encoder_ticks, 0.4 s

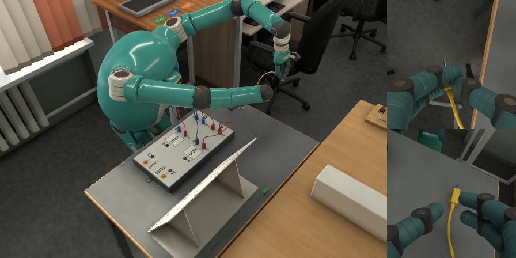R joints 111 16 -96 49 -27 95 128, 402 97 57, -75 22 -62, -1 94 35, 16, tips 0 -17 145, 12 16 146, -12 17 146. L joints 123 58 -90 75 -77 87 -64, 611 209 185, 13 5 -99, -25 -96 -8, 0, tips 0 6 144, 12 2 142, -12 -13 147. Torso joints 433. Base. Camera 823 -1053 1109, -34 62 -71, 90 43 -5
3306,2234,954,2604,1741,3124,3509,16,0,-17,145,12,16,146,-12,17,146,3446,2711,1019,2897,1176,3039,1325,0,0,6,144,12,2,142,-12,-13,147,433,0,0,2048

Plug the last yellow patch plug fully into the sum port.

3298,2223,952,2587,1739,3128,3501,16,0,-17,145,12,15,146,-12,17,146,3449,2714,1019,2896,1182,3052,1328,0,0,-2,140,12,3,142,-12,5,139,433,0,0,2048
